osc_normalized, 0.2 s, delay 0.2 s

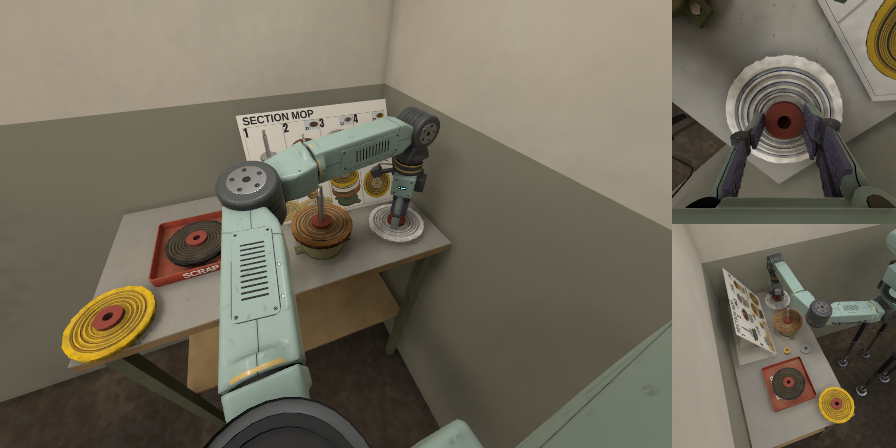R 621 -418 861, 0 0 -100, 68 -73 0, 48. Camera 230 -37 1315, 66 -32 -68, -44 -90 0

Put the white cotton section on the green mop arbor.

[0.000, 0.000, 0.114, 0.000, 0.000, 0.000, 0.36]
